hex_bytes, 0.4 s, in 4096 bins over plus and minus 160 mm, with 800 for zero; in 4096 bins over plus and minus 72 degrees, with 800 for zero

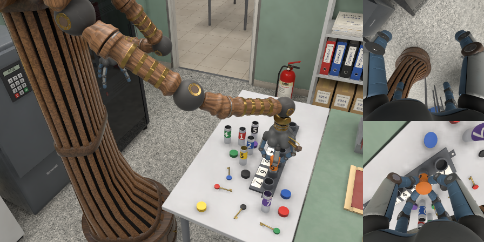R 360 1015 1006, 0 100 0, -95 0 30, 40, tips 0 -29 178, 30 0 178, 0 30 178, -29 1 178. L -506 990 1784, 0 100 0, 37 0 93, 195, tips 0 110 179, 110 0 179, 0 -110 179, -110 0 179. Base. Camera 1937, -4 61 79, 100 6 0

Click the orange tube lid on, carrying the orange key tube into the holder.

800800800800800800C2C8007C58068477FD8068028488067B9803806800800800800800800000800800800800800800800800800800800800800800800
